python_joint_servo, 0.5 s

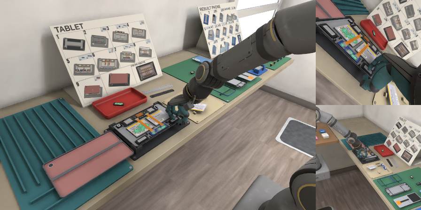R joints 11 9 -4 125 25 18 -36, 451 -68 875, -12 0 -99, 99 0 -12, 7, tips 15 24 90, 15 52 89, 6 37 62. Torso joints 492. Base. Camera 127 355 1303, 58 -58 -57, -69 -72 4
arm.servo_j([0.190, 0.156, -0.065, 2.186, 0.431, 0.319, -0.628])
arm.gripper.move(0.007)
arm.move_thumb(0.015, 0.024, 0.090)
arm.move_index(0.015, 0.052, 0.089)
arm.move_middle(0.006, 0.037, 0.062)
torso.move(0.492)
base.move(0.000, 0.000, 0.000)

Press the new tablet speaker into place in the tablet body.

arm.servo_j([0.193, 0.164, -0.063, 2.192, 0.435, 0.316, -0.636])
arm.gripper.move(0.009)
arm.move_thumb(0.015, 0.025, 0.090)
arm.move_index(0.014, 0.056, 0.095)
torso.move(0.491)
